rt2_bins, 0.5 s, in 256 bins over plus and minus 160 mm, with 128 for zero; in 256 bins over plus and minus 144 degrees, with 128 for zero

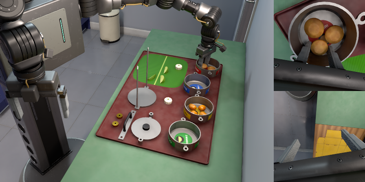R 441 -240 362, 0 0 -100, 76 65 0, 110. L 471 687 32, 0 0 -100, -19 -98 0, 43. Base. Camera 950 -485 867, -48 60 -64, 78 63 1

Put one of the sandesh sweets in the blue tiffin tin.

0 128 128 128 128 128 128 0 128 128 124 128 128 128 121 128 128 128
